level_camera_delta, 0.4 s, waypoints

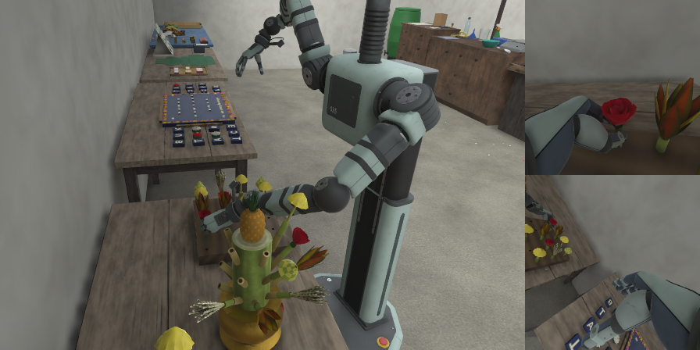R -38 355 1527, 0 100 0, -90 0 -43, 81, tips 13 -10 103, 18 89 104, 3 90 105, -11 90 102. L -170 730 992, -46 73 50, 74 1 67, 2, tips 13 -28 104, 14 -49 105, 6 -36 59, -8 -34 52. Base. Camera 1513, 1 47 88, 100 -3 0

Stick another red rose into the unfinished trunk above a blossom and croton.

R500500500500500500500 L518421486495501513498t501490497i501510497m500500495r500500497 B500500500
